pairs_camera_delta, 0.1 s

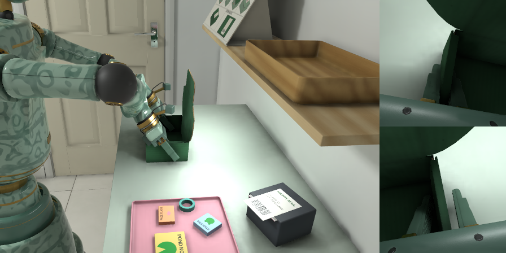R -50 91 1043, 59 76 27, 11 25 -96, 31. L -74 0 1236, 57 71 42, 12 44 -89, 9. Base. Camera 1366, 3 -90 -43

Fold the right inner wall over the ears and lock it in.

R: position x=+1 y=+2 z=+0 rotation rx=+2.8 ry=+1.1 rz=-1.0 grip=-7 | L: position x=+0 y=+1 z=+1 rotation rx=+0.0 ry=+0.1 rz=+0.0 grip=-9 | base forward=+0 left=+0 turn_left=+0.0
